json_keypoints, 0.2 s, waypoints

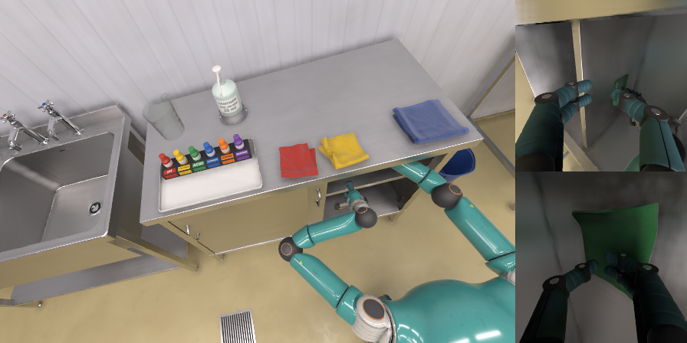R 898 -18 581, 66 0 -75, -75 0 -66, 7, tips 0 -12 145, 12 12 147, -12 12 147. L 638 123 643, 76 -9 -64, 64 0 77, 25, tips 0 22 145, 12 -21 146, -12 -21 146. Base. Camera 202 414 1665, 53 6 -85, -17 -97 -18
{"right": {"points": [818.3, -18.4, 671.0, 908.2, -18.0, 590.3, 887.9, -18.1, 572.3], "thumb": [0.0, -12.2, 145.3], "index": [11.5, 12.1, 147.1], "middle": [-11.5, 12.0, 146.6]}, "left": {"points": [546.3, 133.7, 719.7, 652.5, 122.8, 660.3, 623.4, 122.6, 625.6], "thumb": [0.0, 21.9, 145.3], "index": [11.5, -20.6, 146.4], "middle": [-11.5, -20.5, 146.5]}, "base": [0.0, 0.0, 0.000]}

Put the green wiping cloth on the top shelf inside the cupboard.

{"right": {"points": [792.3, -18.1, 683.8, 885.5, -17.8, 607.1, 866.4, -17.8, 588.5], "thumb": [0.0, -12.7, 145.4], "index": [11.5, 10.9, 147.0], "middle": [-11.5, 12.2, 147.2]}, "left": {"points": [546.0, 133.4, 719.9, 652.1, 122.5, 660.5, 623.2, 122.3, 625.9], "thumb": [0.0, 21.6, 145.2], "index": [11.5, -20.7, 146.3], "middle": [-11.5, -21.2, 146.1]}, "base": [-0.2, -0.1, 0.000]}
